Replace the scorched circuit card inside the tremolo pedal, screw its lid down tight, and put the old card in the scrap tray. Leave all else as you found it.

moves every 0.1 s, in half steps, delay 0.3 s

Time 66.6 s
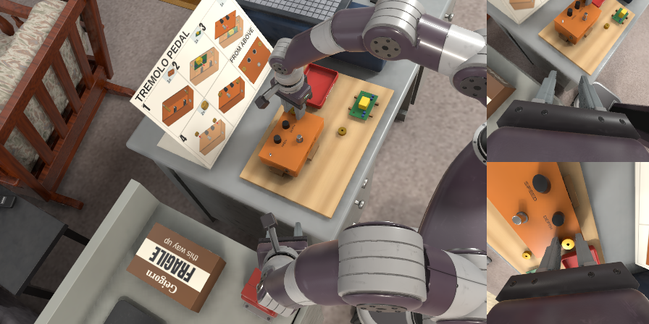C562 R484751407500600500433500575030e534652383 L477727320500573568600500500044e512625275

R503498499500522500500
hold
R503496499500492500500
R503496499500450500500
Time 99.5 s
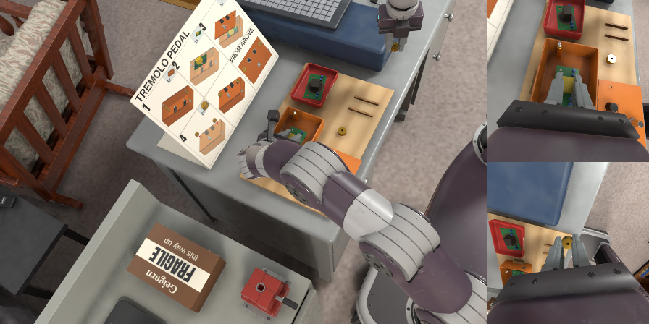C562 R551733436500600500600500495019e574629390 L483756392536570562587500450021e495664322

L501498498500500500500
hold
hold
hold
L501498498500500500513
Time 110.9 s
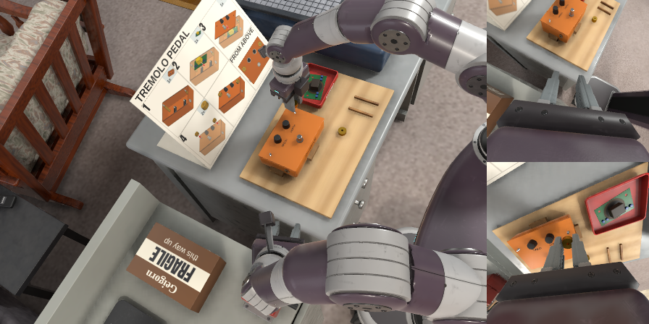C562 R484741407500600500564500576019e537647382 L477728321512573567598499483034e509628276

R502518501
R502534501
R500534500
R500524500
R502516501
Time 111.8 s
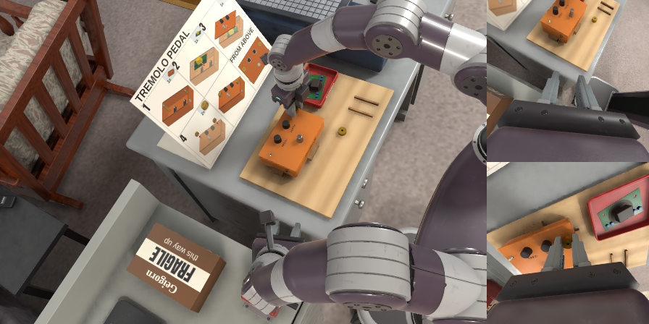C562 R484749408500600500564500576019e535651383 L478728321512573567598499483034e509628276

hold
R502502501500548500500
R502502501500598500500
R502502501500616500500
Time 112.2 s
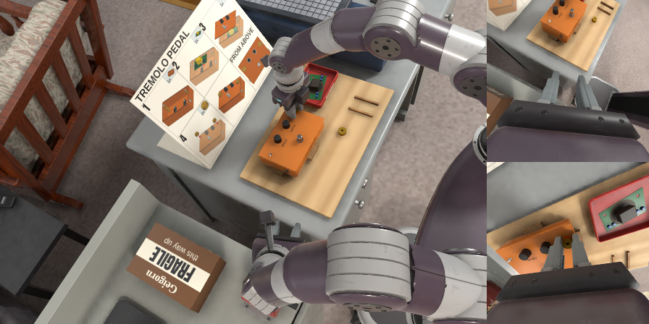C562 R484751407500600500564500576019e534652383 L478728321512573567598500483034e509628276

R502502501500620500500
R502502501500620500500
R502502501500618500500
R502502501500616500500
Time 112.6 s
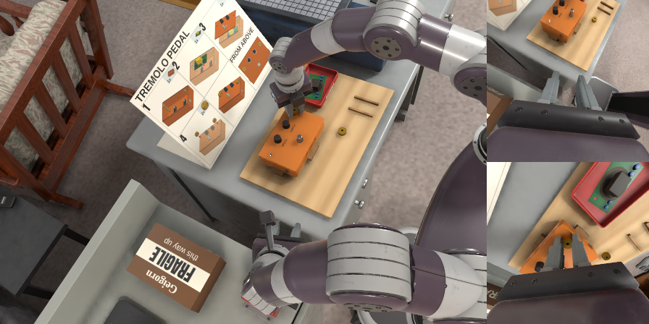C562 R484751407500600500596500529019e534652383 L478728321512573567598500483034e509628276

R502502501498618499500
R502502501498618499500
R502502501500618500500
R502502501500620500500
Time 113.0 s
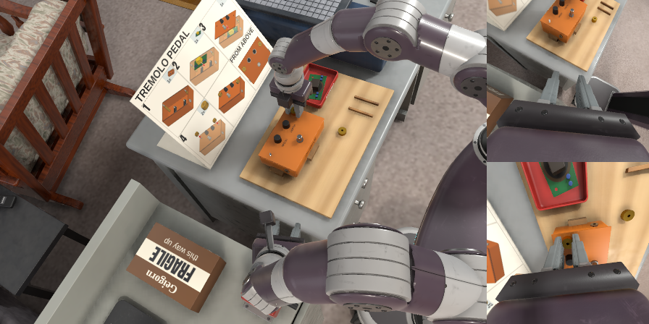C562 R484751407500600500582500443019e534652383 L478728321512573567598499483034e509628276

R502502501499618502500
R502502501499616502500
R502502501497618501500
R502502501498618499500
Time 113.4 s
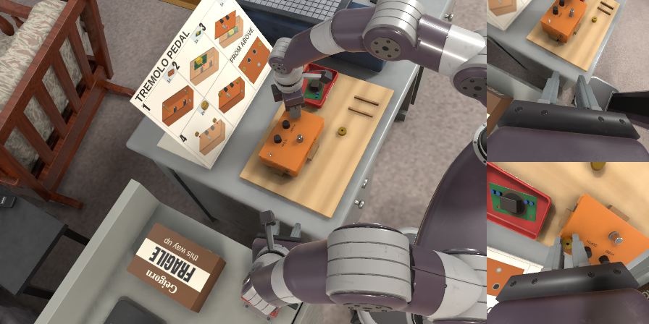C562 R484751408500600500506500400019e534652383 L478728321512573567598500483034e509628276

R502502501500618500500
R502502501499618502500
R504502501499620502500
R504502501499618502500
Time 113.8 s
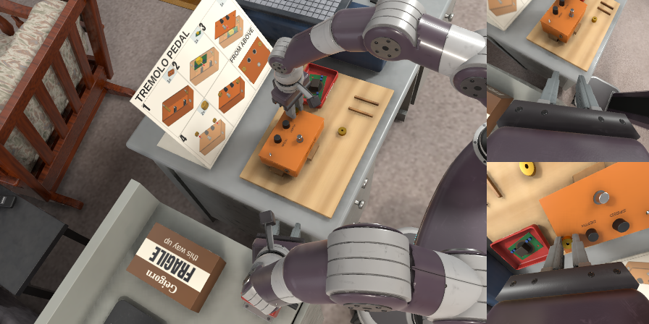C562 R484751408500600500427500432019e534653383 L478728321512573567598500483034e509628276

R504502501499618502500
R502502501499618502500
R502502501499618502500
R502502501499618502500
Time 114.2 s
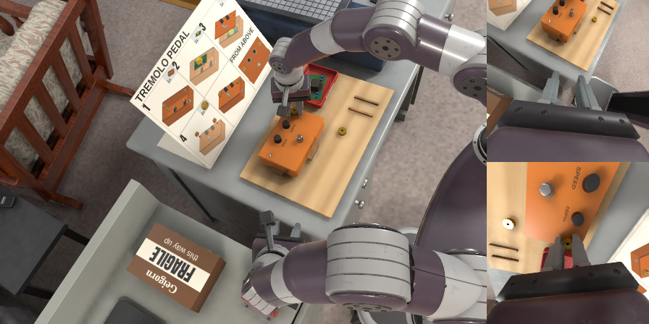C562 R484751408500600500401500515019e534652383 L477728321512573567598499483034e509628276

R504502501500618500500
R504502501500618500500
R502502501499608502500
R502502501500568500500
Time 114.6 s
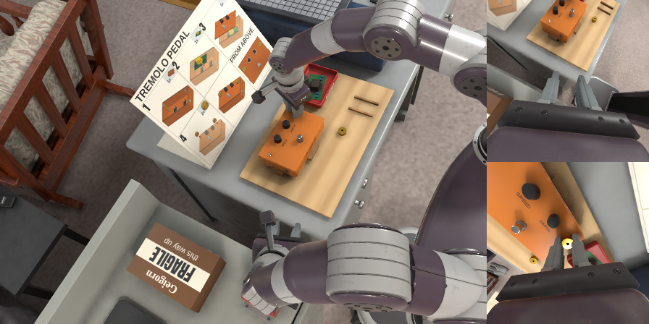C562 R484751408500600500449500586019e534652383 L478728321512573567598500483034e509628276

R504502501500524500500
hold
hold
R502500501500474500511
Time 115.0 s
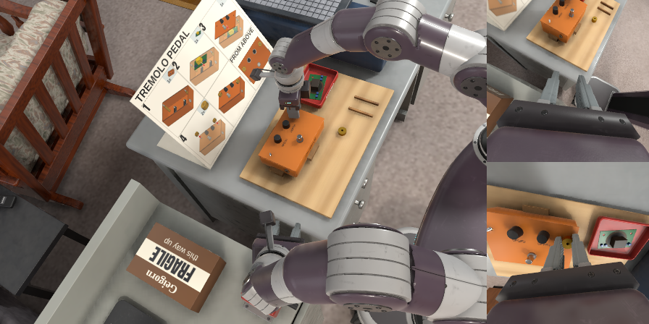C562 R484751408500600500519500598019e534652383 L478728321512573567598500483034e509628276

R502500501500444500500
R502500501500414500500
R500498500500394500500
R501498498500384500500
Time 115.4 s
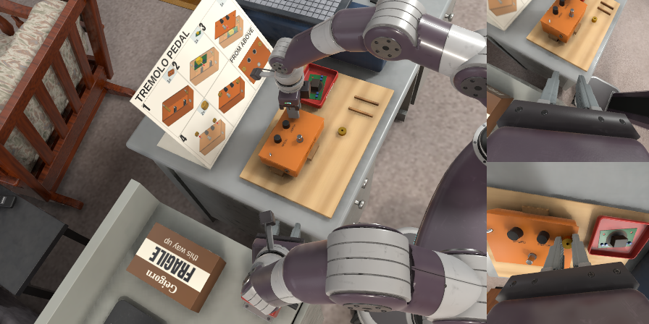C562 R484751408500600500513500599019e534652383 L478728321512573567598499483034e509628276

R503498499500384500500
R503498499500384500500
R502498501500384500500
R502498501500382500500
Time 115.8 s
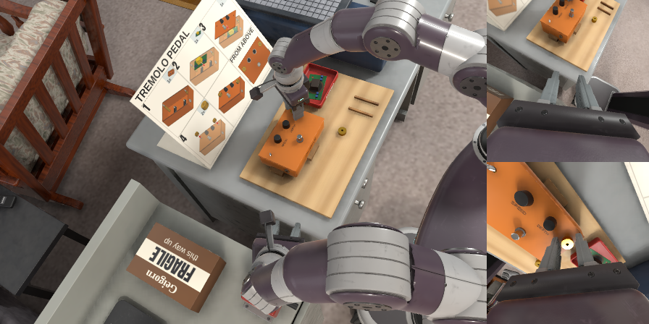C562 R484751408500600500442500581030e534653383 L478728321512573567598499483034e509628276

R503498499500382500500
R503498499500382500500
R503498499500384500500
R502498501500382500500
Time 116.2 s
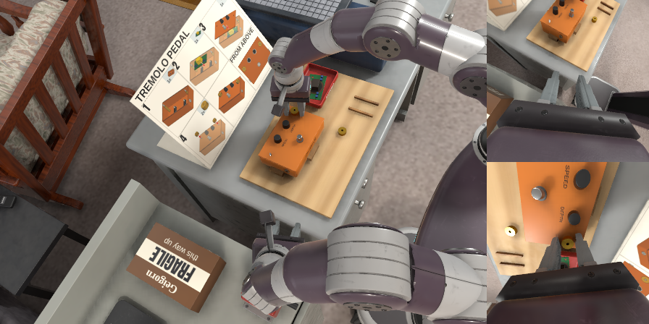C562 R484751408500600500400500506030e534653383 L478728321512573567598499483034e509628276

R500498500500384500500
R500500500500384500500
R503500499502382501500
R503498499502382501500
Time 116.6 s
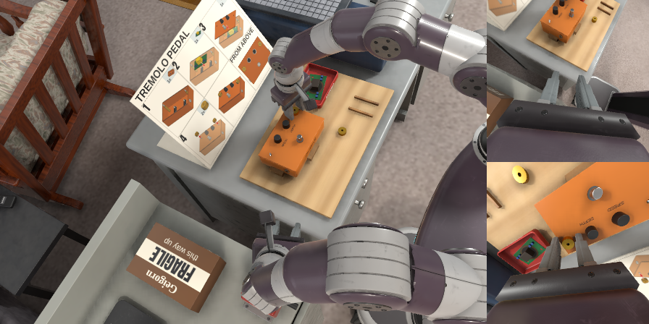C562 R484751408500600500433500426030e534652383 L478728321512573567598499483034e509628276

R503496499500382500500
R502498501500384500500
R502500501500384500500
R502498501500382500500
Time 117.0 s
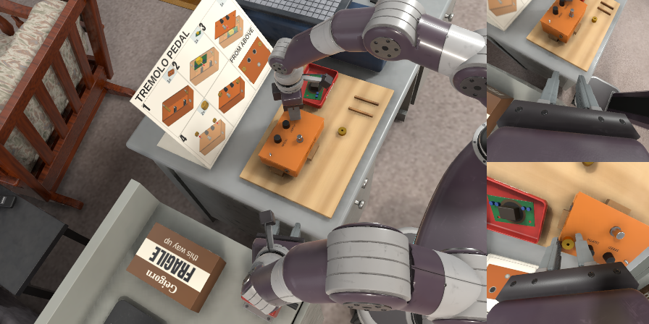C562 R484751408500600500516500401030e534652383 L478728321512573567598499483034e509628276

R502498501502382501500
R503498499502384501500
R501498498500384500500
R501498498500382500500
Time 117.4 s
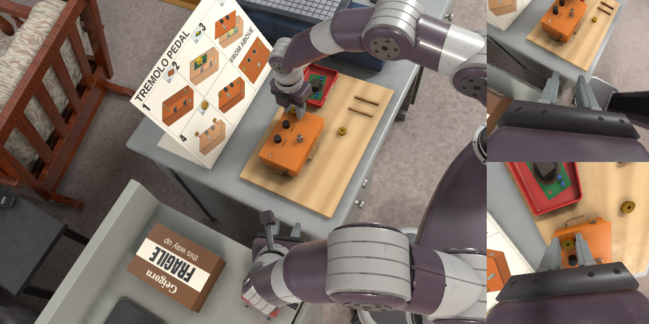C562 R484751408501600500587499451030e534653383 L478728321512573567598499483034e509628276

R502498501500392500470
R502498501499432502500
hold
hold
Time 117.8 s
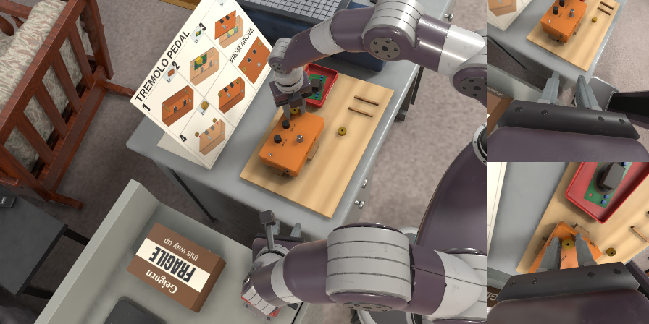C562 R484751408501600500593499537030e534653383 L478728321512573567598499483034e509628276

R503498499500508500500
R503498499500550500500
R503498499500594500500
R503498499500614500500
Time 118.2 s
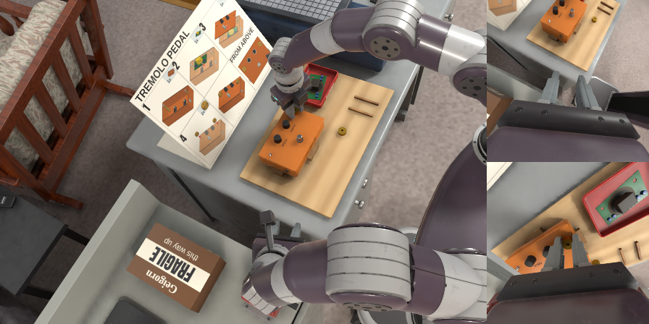C562 R484751408500600500578500563020e534653383 L478728321512573567598499483034e509628276

R503498499500616500500
R503498499500618500500
R503498499500618500500
R502498501500616500500
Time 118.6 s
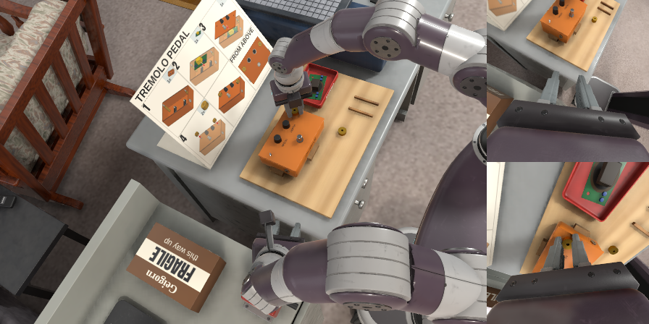C562 R484751408500600500600500509019e534652383 L478728321512573567598499483034e509628276

R502498501500616500500
R502498501500618500500
R500498500499618502500
R500498500499618502500
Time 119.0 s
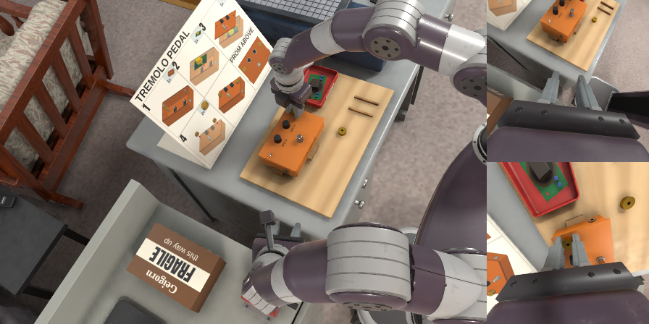C562 R484751408500600500569500428019e534652383 L478728321512573567598499483034e509628276

R500498500497616501500
R502498501497616501500
R502498501499618502500
R502498501499618502500
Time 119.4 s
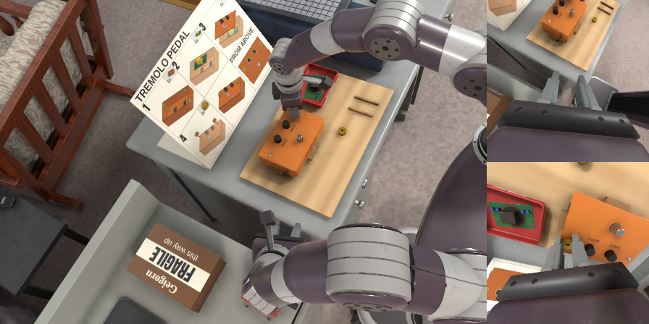C562 R484751408500600500487500401019e534652383 L478728321512573567598500483034e509628276

R502498501499618502500
R502498501499618502500
R502498501499616502500
R502498501499616502500
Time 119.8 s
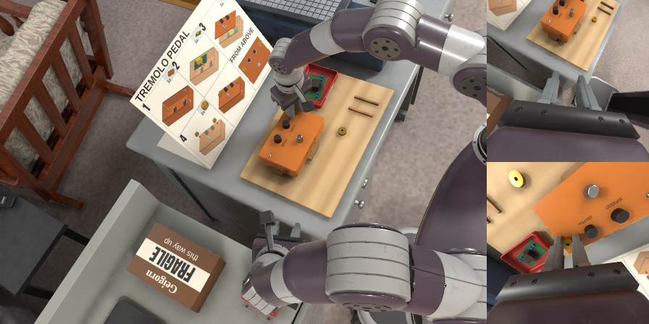C562 R484751407500600500415500448019e534652383 L477728321512573567598499483034e509628276

R502498501499616502500
R502498501499618502500
R502498501500618500500
R502498501500616500500
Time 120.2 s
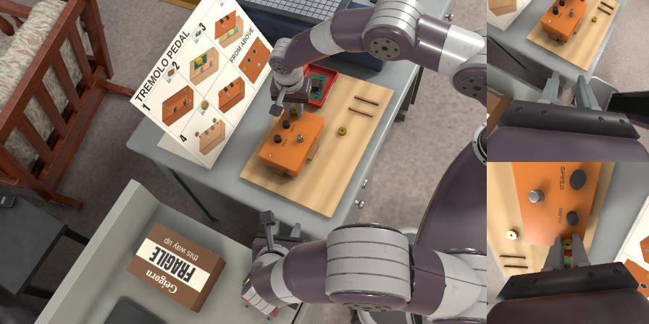C562 R484751407500600500406500534019e534653383 L478728321512573567598499483034e509628276

R502498501500612500500
R502498501500594500500
R502498501500570500500
R502498501500538500500
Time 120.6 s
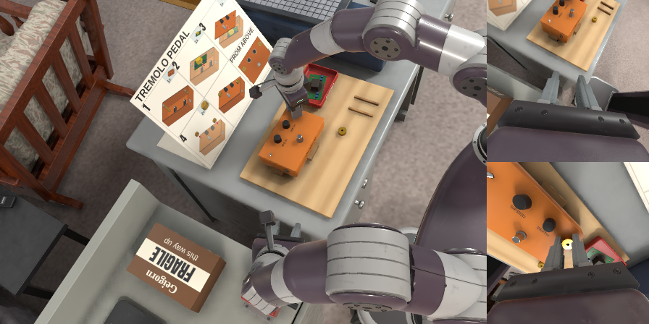C562 R484751408500600500467500595019e534653383 L478728321512573567598499483034e509628276

hold
R502498501500502500500
hold
hold
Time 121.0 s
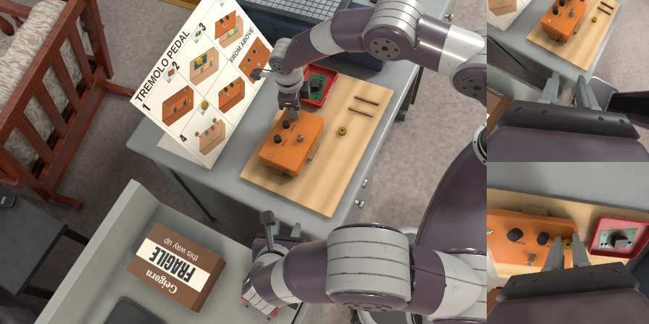C562 R484751408500600500520500598019e534653383 L478728321512573567598499483034e509628276

R503498499500472500510
R503498499500442500500
R503498499500414500500
R503498499500394500500
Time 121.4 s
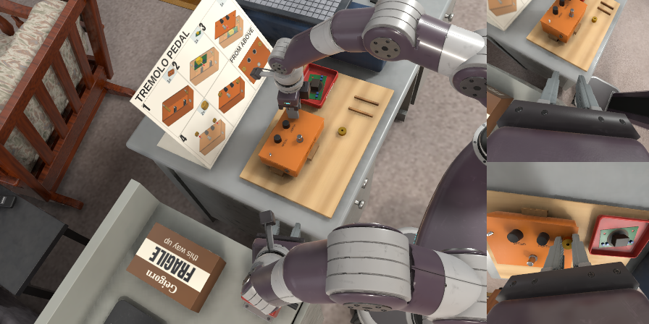C562 R484751408500600500519500598019e534653383 L478728321512573567598499483034e509628276

R502498501500386500500
R502500501500382500500
R503500499499382502500
R503498499499382502500
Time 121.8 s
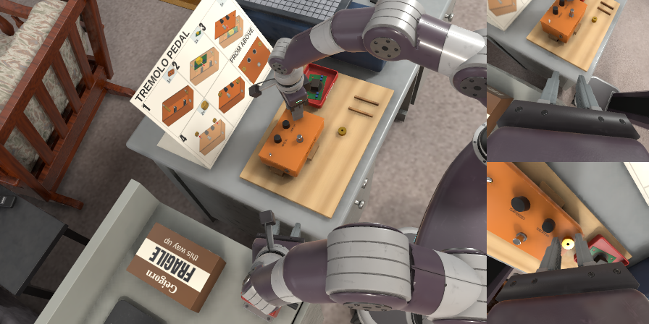C562 R484751407500600500451500587029e534653383 L478728321512573567598499483034e509628276

R502496501502384501500
R502498501502384501500
R503500499500384500500
R503498499501384498500
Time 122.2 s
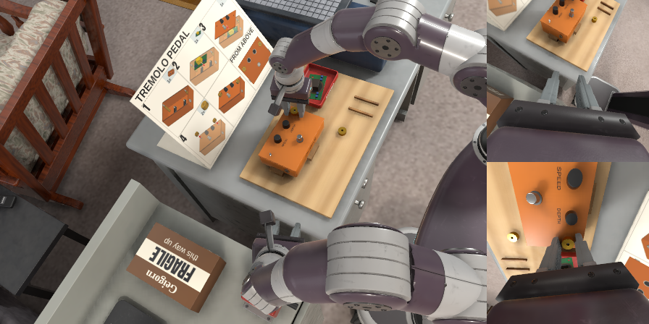C562 R484751408500600500401500517029e534652383 L478728321512573567598499483034e509628276

R502498501501382498500
R502498501500384500500
R503498499500384500500
R503498499502382501500
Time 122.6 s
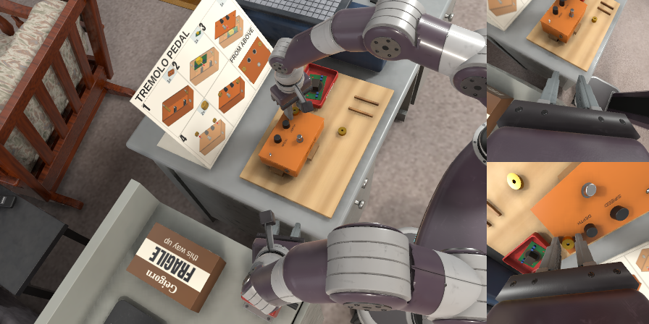C562 R484751408500600500425500434029e534652383 L478728321512573567598499483034e509628276

R500498500502384501500
R500498500500384500500
R503498499500382500500
R503498499502384501500
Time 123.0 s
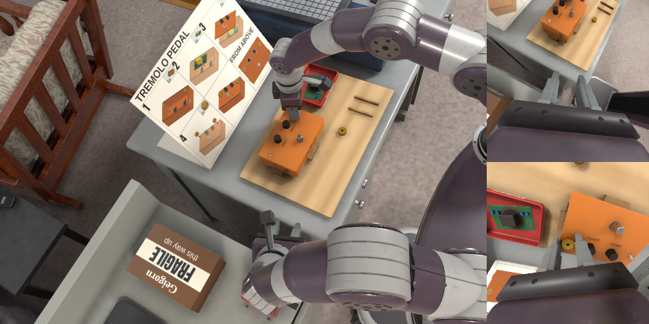C562 R484751408500600500505500400029e534652383 L478728321512573567598499483034e509628276

R502498501502384501500
R502500501500382500500
R503500499500382500500
R503498499502382501500
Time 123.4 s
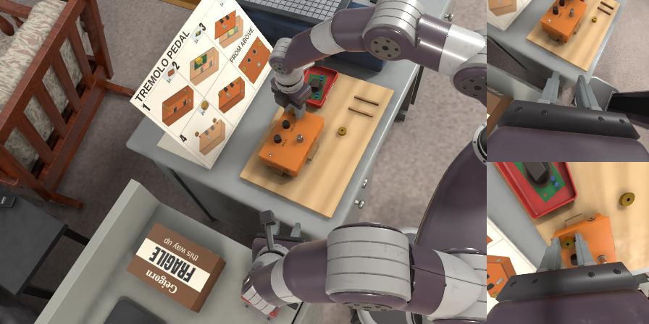C562 R484751407500600500581500441029e534652383 L478728321512573567598499483034e509628276

R502496501502384501500
R502498501500392500470
R500498500500432500500
hold
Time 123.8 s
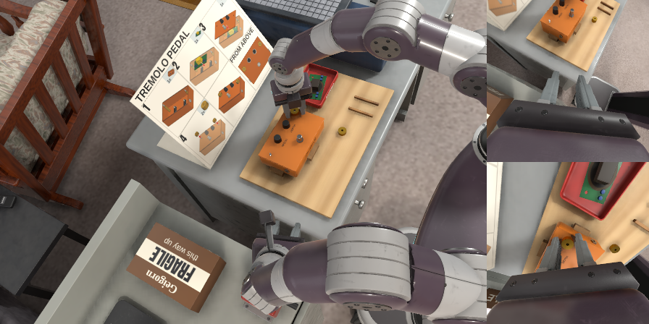C562 R484751408500600500597500526029e534652383 L478728321512573567598499483034e509628276

R503498499500498500500
R503498499500508500500
R503498499500550500500
R503498499500594500500
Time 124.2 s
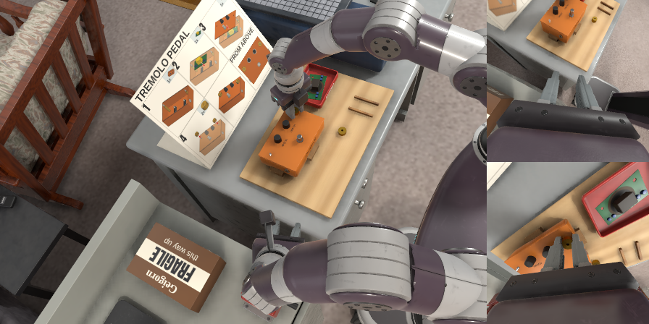C562 R484751408500600500578500563020e534653383 L478728321512573567598499483034e509628276

R503498499500612500500
R503498499500616500500
R503498499500618500500
R503498499499618502500
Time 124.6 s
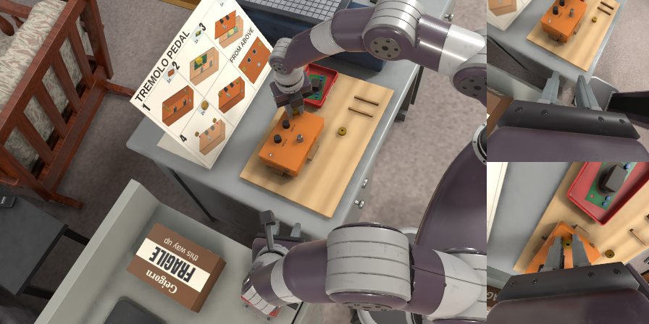C562 R484751408500600500598500520019e534652383 L478728321512573567598499483034e509628276

R503498499499616502500
R503498499500618500500
R503498499498616499500
R503498499498616499500
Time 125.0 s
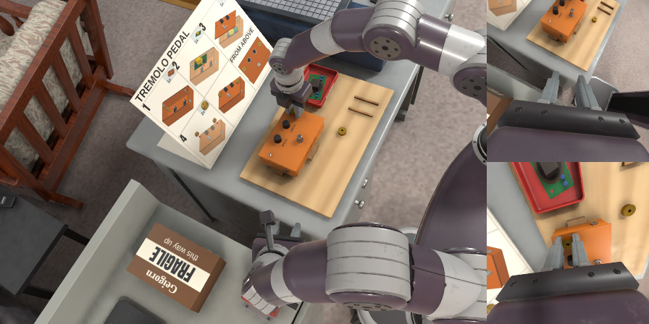C562 R484751408500600500577500436020e534652383 L478728321512573567598499483034e509628276

R503498499498618499500
R503498499497618501500
R503498499499616502500
R503498499497616501500
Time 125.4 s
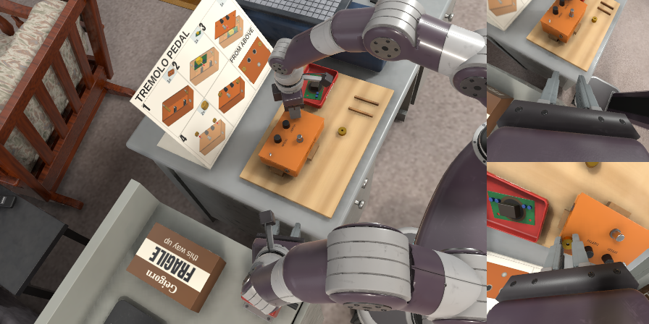C562 R484751408500600500498500400019e534652383 L478728321512573567598499483034e509628276

R503498499497618501500
R503498499499618502500
R503498499499616502500
R503498499499616502500
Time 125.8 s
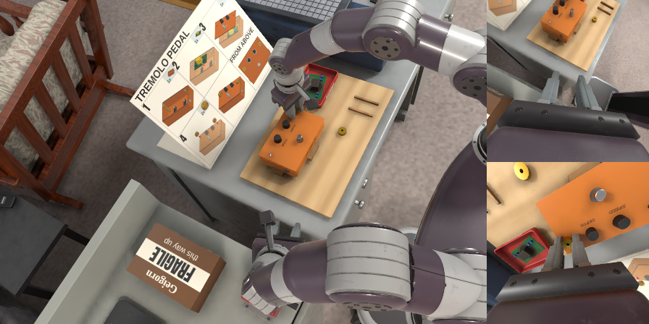C562 R484751408500600500421500439019e534652383 L478728321512573567598499483034e509628276

R503498499497618501500
R503498499497618501500
R503498499500618500500
R503498499500616500500
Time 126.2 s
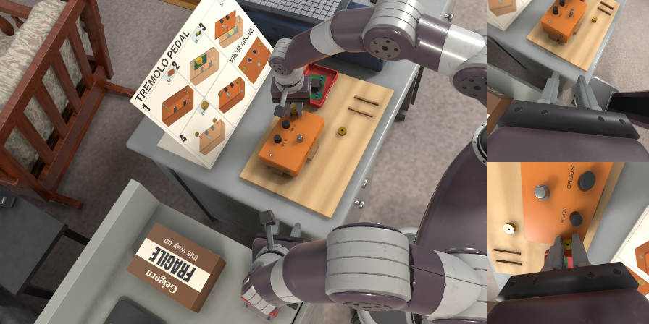C562 R484751408500600500403500523019e534652383 L478728321512573567598499483034e509628276

R503498499500618500500
R503498499500614500500
R503498499500594500500
R503498499500568500500
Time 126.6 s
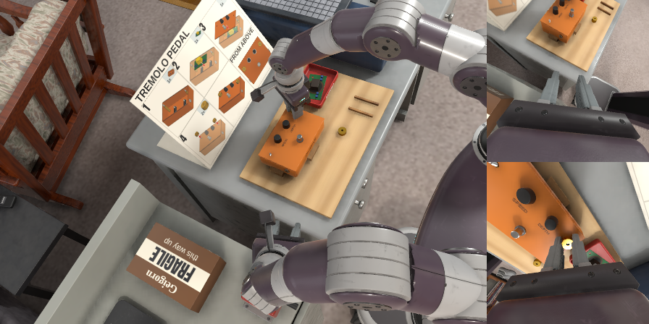C562 R484752408500600500457500590019e534652383 L478728321512573567598499483034e509627276

R503498499500538500500
hold
hold
R502498501500474500510
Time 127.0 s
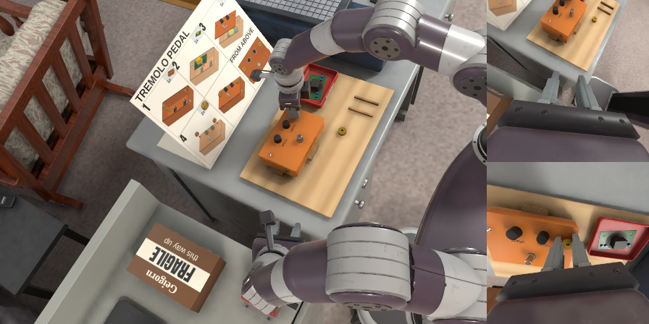C562 R484752408500600501519499598019e534652383 L478728321512573567598499483034e509628276

R502498501500442500500
R500498500500414500500
R500498500500394500500
R500498500500386500500
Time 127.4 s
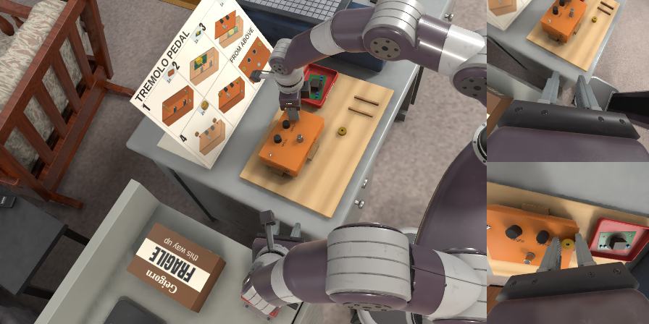C562 R484752408500600500507500600029e534653383 L478728321512573567598499483034e509628276

R503498499500382500500
R503498499500382500500
R502498501500384500500
R502498501500384500500
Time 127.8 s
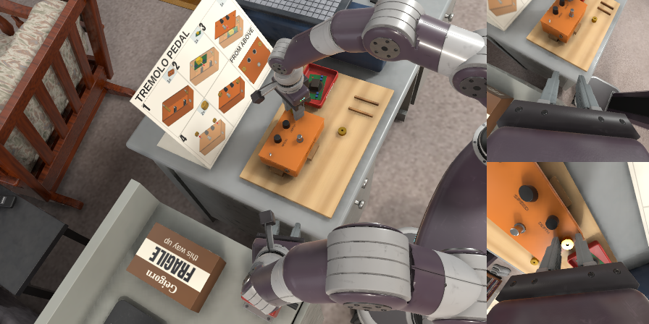C562 R484752408500600500433500574029e534653383 L478728321512573567598499483034e509628276

R503498499500382500500
R503498499500384500500
R503498499500382500500
R502498501500382500500
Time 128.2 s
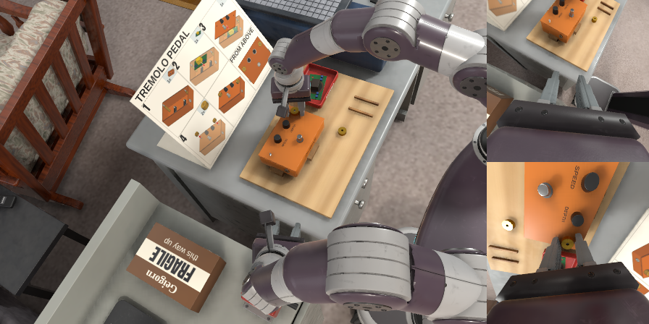C562 R484751408500600500400500495029e534653383 L478728321512573567598499483034e509628276

R502498501500382500500
R502500501500384500500
R500498500502384501500
R501498498502384501500
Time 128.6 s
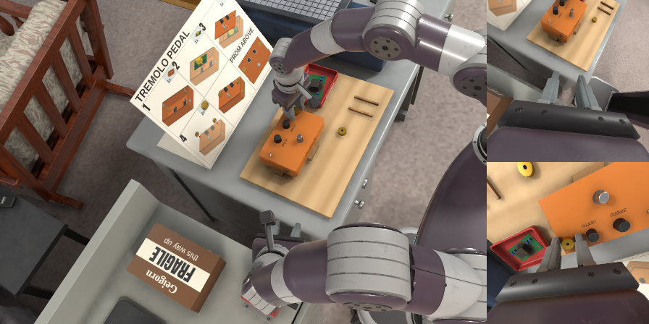C562 R484751408500600500442500419029e534653383 L478728321512573567598499483034e509628276

R503498499500382500500
R503498499500382500500
R502498501502384501500
R502498501502384501500
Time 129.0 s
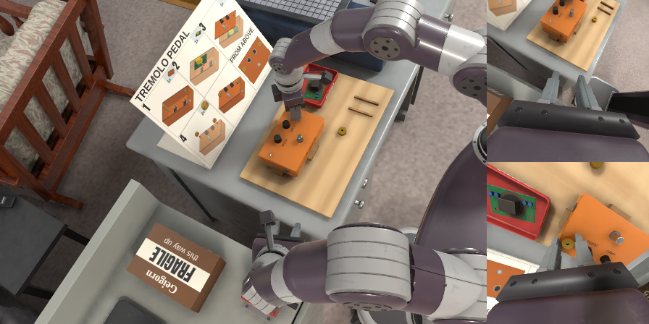C562 R484752407500600500527500404029e534653383 L478728321512573567598499483034e509628276

R503498499502382501500
R503498499500384500500
R502498501500384500500
R502498501502382501500
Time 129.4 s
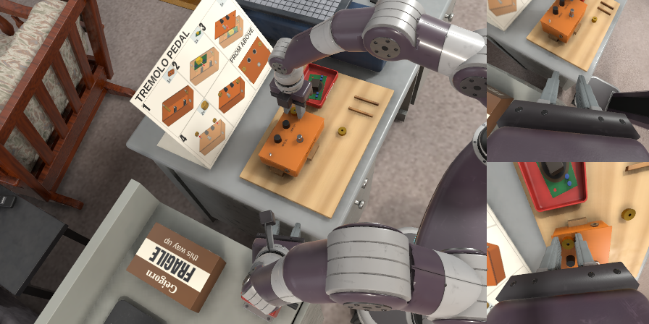C562 R484751408500600500592500461029e534653383 L478728321512573567598499483034e509628276

R500498500502392501470
R501498498500434500500
R503500499500476500500
hold
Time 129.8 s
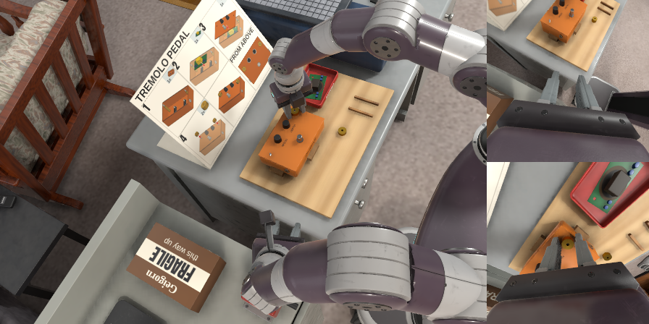C562 R484751408500600500589500546027e534653383 L478728321512573567598499483034e509628276

R503500499500508500500
R503500499499550502500
R503500499499594502500
R503500499498614499500
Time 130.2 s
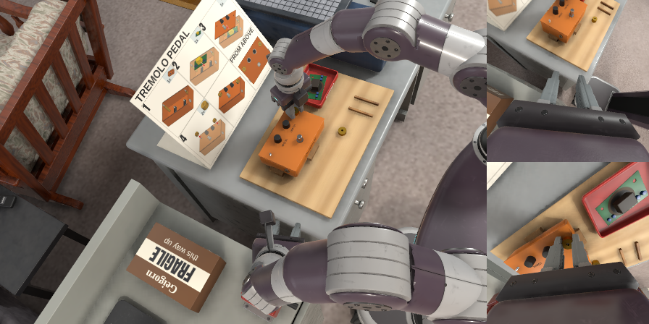C562 R484751408500600500578499562019e534653383 L478728321512573567598499483034e509628276

R501500498498618499500
R501500498499618502500
R501500498499616502500
R501500498497618501500
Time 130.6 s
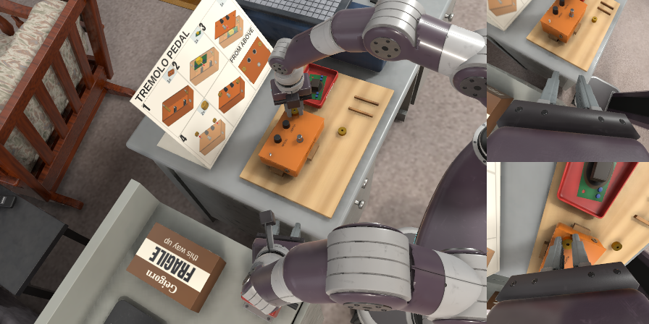C562 R484751408500600500600500497019e534653383 L478728321512573567598499483034e509628276

R500500500497618501500
R500500500498616499500
R500500500500618500500
R500500500499616502500
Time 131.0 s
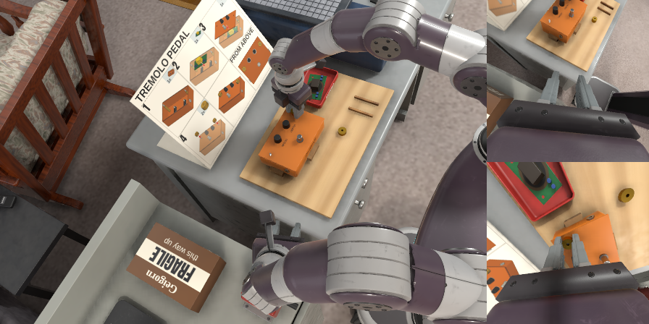C562 R484751408500600500561500420019e534653383 L478728321512573567598500483034e509628276

R500500500499616502500
R500500500499618502500
R500500500499618502500
R500500500499616502500
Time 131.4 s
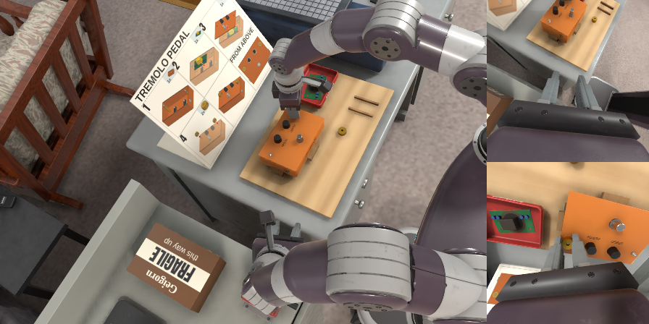C562 R484752408501600500476500403019e534653383 L478728321512573567598499483034e509628276

R500498500499616502500
R500498500499618502500
R500500500499618502500
R500500500499616502500
